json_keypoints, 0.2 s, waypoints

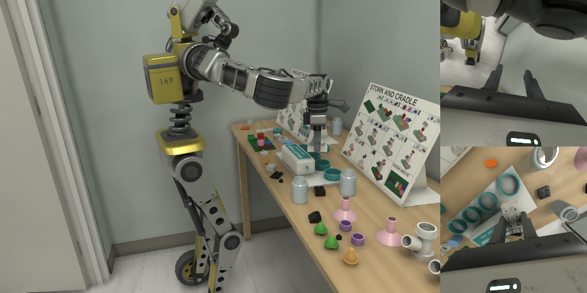R 365 -350 133, 0 -1 -100, -55 -84 0, 30. L 157 203 352, -49 38 -78, 9 92 39, 46. Base. Camera -250 -1230 552, 28 89 -36, 94 -33 -9
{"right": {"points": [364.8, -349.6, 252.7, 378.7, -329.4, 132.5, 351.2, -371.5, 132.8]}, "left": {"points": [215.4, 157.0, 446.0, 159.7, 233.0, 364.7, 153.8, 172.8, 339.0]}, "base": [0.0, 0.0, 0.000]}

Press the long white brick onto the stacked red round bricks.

{"right": {"points": [352.2, -286.2, 250.5, 360.9, -268.0, 130.5, 344.0, -304.6, 130.5]}}
